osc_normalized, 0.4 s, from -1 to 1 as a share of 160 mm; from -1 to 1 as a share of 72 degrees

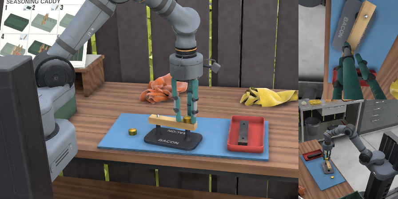R 444 -326 103, 0 0 -100, 59 80 0, 41. Camera -795 -570 674, 89 26 -37, 26 -96 -5

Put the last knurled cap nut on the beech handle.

[0.013, 0.084, 0.346, -0.001, 0.000, 0.322, 0.36]
